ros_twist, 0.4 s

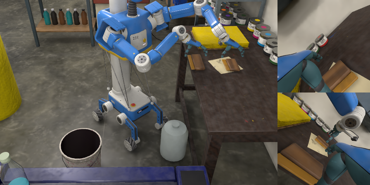R 518 176 921, 12 8 -99, 72 68 14, 96, tips 15 -21 118, 21 114 119, 4 115 120. L 690 361 916, 8 7 -99, -68 -72 -10, 96, tips 16 21 118, 21 -115 119, 4 -115 120. Base. Camera 1522 -1228 1925, -59 52 -62, 66 75 0

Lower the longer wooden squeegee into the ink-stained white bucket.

right_twist: {linear: {x: -0.034, y: 0.085, z: -0.016}, angular: {x: -0.04, y: 0.12, z: 0.18}}
right_gripper: {position: 0.096}
right_thumb: {thumb_x: 0.000, thumb_y: 0.000, thumb_z: 0.000}
right_index: {index_x: 0.000, index_y: 0.000, index_z: 0.000}
right_middle: {middle_x: 0.000, middle_y: 0.000, middle_z: 0.000}
left_twist: {linear: {x: 0.002, y: 0.014, z: -0.004}, angular: {x: -0.02, y: 0.04, z: 0.05}}
left_gripper: {position: 0.096}
left_thumb: {thumb_x: 0.000, thumb_y: 0.000, thumb_z: 0.000}
left_index: {index_x: 0.000, index_y: 0.000, index_z: 0.000}
left_middle: {middle_x: 0.000, middle_y: 0.000, middle_z: 0.000}
cmd_vel: {linear: {x: 0.000, y: 0.000}, angular: {z: 0.000}}
